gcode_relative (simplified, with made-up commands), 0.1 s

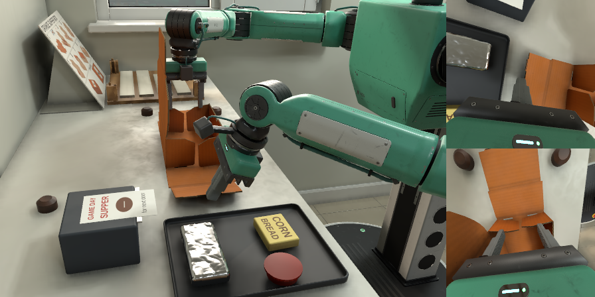R 659 -100 86, 0 -2 -100, -100 2 0, 72. L 662 280 36, 37 -21 -91, -1 -98 22, 0. Base. Camera 795 872 421, -22 -87 -43, -97 23 2

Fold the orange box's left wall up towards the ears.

T1 G91 G1 X0.0 Y0.0 Z0.0 A0.0 B0.0 C0.0 S72.0
T2 G91 G1 X0.0 Y-5.2 Z5.5 A-4.1 B0.8 C-0.2 S0.0
